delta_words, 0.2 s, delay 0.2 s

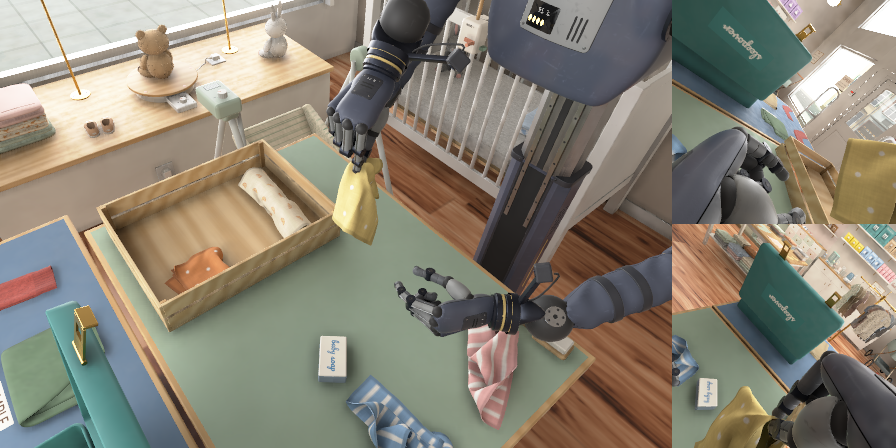R 50 466 577, -8 99 -12, -55 -14 -82, 0, tips 14 38 125, 17 51 126, 7 45 63, -10 43 56, -22 42 51. L 146 629 474, -68 10 73, 73 1 68, 18, tips 15 -24 124, 15 -71 125, 6 -43 74, -10 -40 66, -21 -39 59. Base. Camera 1604, 2 72 69, 100 -3 0

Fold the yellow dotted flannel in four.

R right 0 ccw 10 open 1t503524490i505477490m500500500r500500500l500500500 L left 7 up 2 away 12 tipaway 1 cw 4 tipleft 1 close 2t500500501i501501501m500500500r500500500l500499500 B500500500
